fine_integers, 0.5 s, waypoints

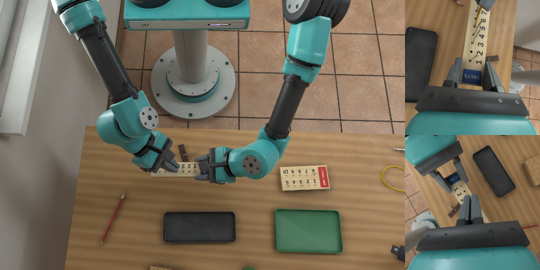R 744 -33 171, 38 58 -72, 90 -42 14, 2. L 741 48 108, 0 -75 -66, -100 0 0, 42. Camera 901 49 972, -29 0 -96, 1 100 0
74413,-3260,17055,-22074,-15012,-10026,176,74062,4792,10813,17130,-17152,7809,4179

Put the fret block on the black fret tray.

74499,-3234,15849,-22059,-14968,-9988,326,74067,4807,10851,17173,-17095,7843,3183
